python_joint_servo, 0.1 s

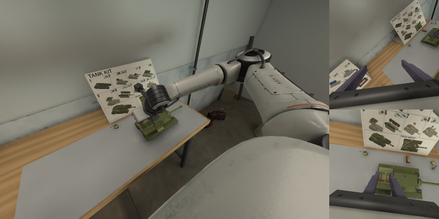R joints 98 50 -107 123 -125 69 80, 510 -186 102, 54 2 -84, 4 -100 0, 37. L joints 62 75 -21 128 -94 86 10, 466 295 351, 71 -23 -66, -50 -83 -25, 128. Torso joints 378. Base. Camera 138 -49 512, 61 -43 -67, -58 -81 0
right.servo_j([1.706, 0.864, -1.872, 2.144, -2.183, 1.211, 1.401])
right.gripper.move(0.037)
left.servo_j([1.086, 1.314, -0.365, 2.227, -1.649, 1.494, 0.173])
left.gripper.move(0.128)
torso.move(0.378)
base.move(0.000, 0.000, 0.000)

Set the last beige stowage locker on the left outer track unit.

right.servo_j([1.714, 0.893, -1.924, 1.982, -2.153, 1.072, 1.253])
right.gripper.move(0.033)
left.servo_j([1.088, 1.308, -0.363, 2.225, -1.651, 1.502, 0.173])
torso.move(0.377)
